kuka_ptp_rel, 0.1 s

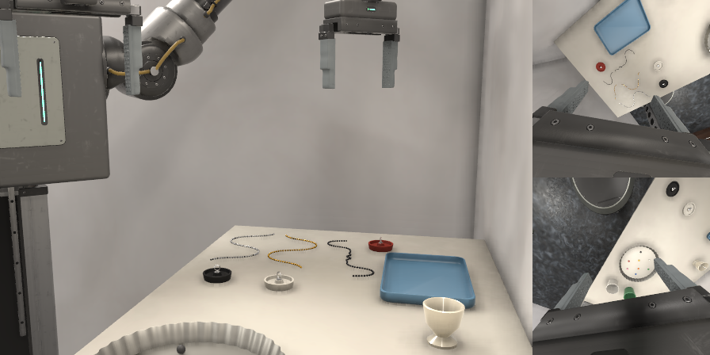R joints 140 -10 -113 84 -62 52 -172, 453 61 298, 0 0 -100, 0 100 0, 110. L joints -3 135 8 109 -75 42 120, 369 515 300, 0 0 -100, 0 -100 0, 110. Torso joints 638. Camera 1077 -75 298, -85 50 -17, 51 86 -1

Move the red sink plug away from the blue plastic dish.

R: PTP_REL {A1 -0.10, A2 0.01, A3 0.05, A4 0.12, A5 0.03, A6 -0.17, A7 0.12}
L: PTP_REL {A1 0.72, A2 -0.16, A3 -2.96, A4 0.83, A5 2.31, A6 -0.98, A7 -0.92}
L: GRIP(88.0)
SET_torso({t1 1.0})
